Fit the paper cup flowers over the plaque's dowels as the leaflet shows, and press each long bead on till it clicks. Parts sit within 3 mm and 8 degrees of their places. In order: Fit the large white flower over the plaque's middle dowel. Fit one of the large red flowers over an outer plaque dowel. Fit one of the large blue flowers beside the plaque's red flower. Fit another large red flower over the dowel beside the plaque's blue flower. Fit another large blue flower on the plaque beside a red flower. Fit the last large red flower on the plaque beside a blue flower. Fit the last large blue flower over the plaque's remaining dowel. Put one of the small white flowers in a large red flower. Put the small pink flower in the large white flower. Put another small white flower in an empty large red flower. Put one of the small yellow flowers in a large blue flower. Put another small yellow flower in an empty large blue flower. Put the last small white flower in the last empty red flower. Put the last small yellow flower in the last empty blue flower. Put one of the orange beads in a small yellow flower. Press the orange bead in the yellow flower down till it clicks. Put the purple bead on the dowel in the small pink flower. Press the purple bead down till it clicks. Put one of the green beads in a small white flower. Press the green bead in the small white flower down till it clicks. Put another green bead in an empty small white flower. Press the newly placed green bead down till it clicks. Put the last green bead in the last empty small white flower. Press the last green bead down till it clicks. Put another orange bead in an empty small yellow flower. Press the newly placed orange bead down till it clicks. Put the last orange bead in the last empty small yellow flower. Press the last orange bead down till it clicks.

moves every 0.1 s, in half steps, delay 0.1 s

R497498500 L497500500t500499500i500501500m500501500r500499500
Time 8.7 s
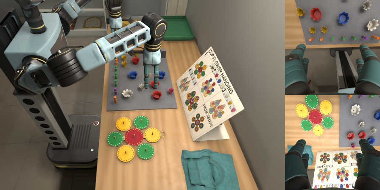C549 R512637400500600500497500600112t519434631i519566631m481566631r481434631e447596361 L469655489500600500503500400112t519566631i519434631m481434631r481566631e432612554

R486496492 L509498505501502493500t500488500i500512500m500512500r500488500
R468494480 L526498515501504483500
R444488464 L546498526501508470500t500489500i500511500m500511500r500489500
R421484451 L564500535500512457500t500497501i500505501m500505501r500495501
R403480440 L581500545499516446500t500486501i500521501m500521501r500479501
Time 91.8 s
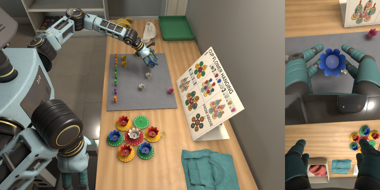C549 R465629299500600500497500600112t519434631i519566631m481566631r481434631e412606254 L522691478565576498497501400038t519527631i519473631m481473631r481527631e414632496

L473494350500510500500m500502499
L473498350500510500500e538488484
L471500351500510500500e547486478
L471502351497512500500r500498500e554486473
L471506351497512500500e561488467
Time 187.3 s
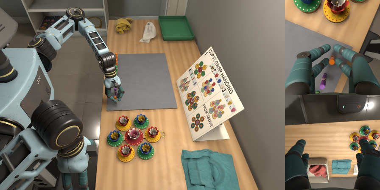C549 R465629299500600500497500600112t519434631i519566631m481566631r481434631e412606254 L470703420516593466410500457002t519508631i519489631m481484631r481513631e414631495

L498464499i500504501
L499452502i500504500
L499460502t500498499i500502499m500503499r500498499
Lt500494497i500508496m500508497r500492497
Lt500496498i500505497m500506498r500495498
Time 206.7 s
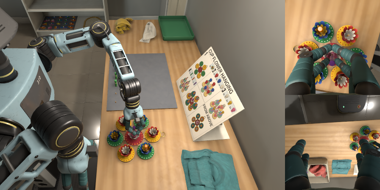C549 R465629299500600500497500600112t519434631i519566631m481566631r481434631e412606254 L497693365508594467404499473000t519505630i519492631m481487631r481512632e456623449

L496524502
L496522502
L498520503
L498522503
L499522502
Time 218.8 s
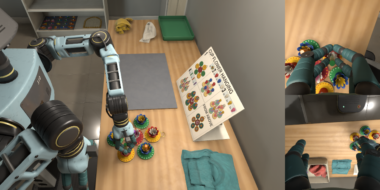C549 R465629299500600500497500600112t519434631i519566631m481566631r481434631e412606254 L489692343513594467406501466000t519508630i519494630m481487631r481512631e459625433

hold
L499498504
hold
hold
L498500503
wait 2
L496508502
L496516502
L496522502
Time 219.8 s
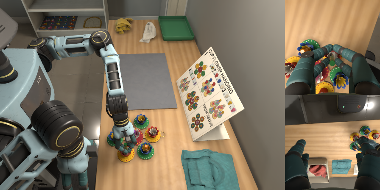C549 R465629299500600500497500600112t519434631i519566631m481566631r481434631e412606254 L489693344513594467406501466000t519508630i519494630m481487631r481512631e459626433

L496524502
L496522502
L496520502
L496520502
L498524503
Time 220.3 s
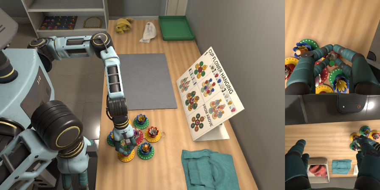C549 R465629299500600500497500600112t519434631i519566631m481566631r481434631e412606254 L488697344513594467406501466000t519508630i519494630m481487631r481512631e459627433

L499524502
L499520502
L499512502t500499500
L498506503500500500500
hold
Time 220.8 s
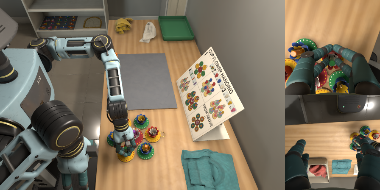C549 R465629299500600500497500600112t519434631i519566631m481566631r481434631e412606254 L488701344513594467406501466000t519508630i519494630m481487631r481512631e459630433

Lt500498499
L497498500
hold
Li500503499
L499498502t500502500i500499500m500503499r500497499
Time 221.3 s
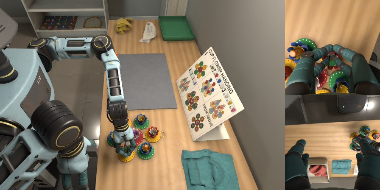C549 R465629299500600500497500600112t519434631i519566631m481566631r481434631e412606254 L488702344513594467406501466000t519508630i519495630m481487631r481512631e459630433

Lt500508500i500491500m500498499r500503499
Lt500511501i500486501m500494500r500507500
Lt500510501m500493500r500507500
Lm500495500
hold
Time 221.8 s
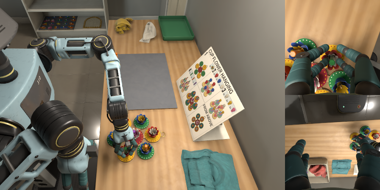C549 R465629299500600500497500600112t519434631i519566631m481566631r481434631e412606254 L488702344513594467406501466021t519519631i519482631m481481631r481519631e459630433

hold
L498496503
L498478503
L496460502
L485460496497500500500
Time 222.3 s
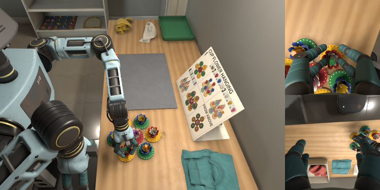C549 R465629299500600500497500600112t519434631i519566631m481566631r481434631e412606254 L488700344513594467406501466024t519520631i519480631m481480631r481520631e459629433

L473472492494500501500
L473488492
L481500495
L488510499
L494518501
